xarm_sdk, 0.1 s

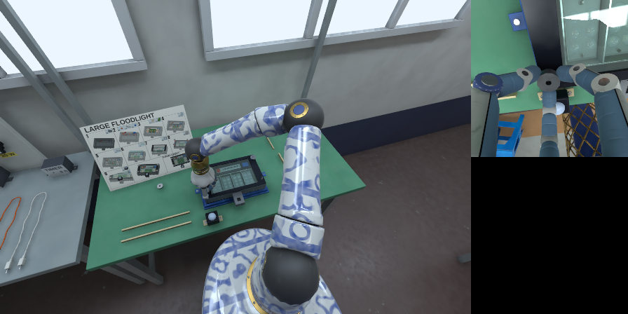R 450 121 887, 0 -1 -100, -64 -77 1, 22, tips 0 -19 146, 16 9 146, -17 9 146. Base. Camera 14 129 1605, 61 -19 -77, -29 -96 0
arm.set_servo_cartesian([449.9, 121.3, 887.2, 179.7, -0.1, -39.7])
arm.set_gripper_position(129)
arm.move_thumb(0.0, -19.5, 146.0)
arm.move_index(15.6, 8.6, 146.4)
arm.move_middle(-16.6, 9.3, 146.1)
base.move(0.0, 0.0, 0.0)

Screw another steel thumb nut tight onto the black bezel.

arm.set_servo_cartesian([449.0, 121.7, 882.4, 179.7, 0.0, -39.7])
arm.set_gripper_position(39)
arm.move_thumb(0.0, -12.5, 143.6)
arm.move_index(8.7, 3.1, 142.4)
arm.move_middle(-10.0, 5.3, 143.1)
base.move(0.1, 0.0, 0.0)
